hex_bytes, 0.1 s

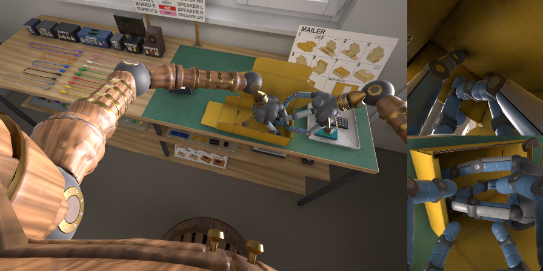R 359 668 494, -67 72 19, -28 -49 83, 80, tips 0 -47 178, 52 0 179, 0 52 179, -49 2 179. L 337 752 506, 58 80 -15, -77 59 23, 0, tips 0 -23 158, 31 -2 189, -1 -33 190, -33 -1 190. Base. Camera 1543, 0 85 52, 100 0 0

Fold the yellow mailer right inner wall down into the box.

82F82879889879578B7BE8007EB7FE8008008008008008007F57EC8007FA8477127BD7FD80AF358007F07FC8017F48078008008008008008008038007FD
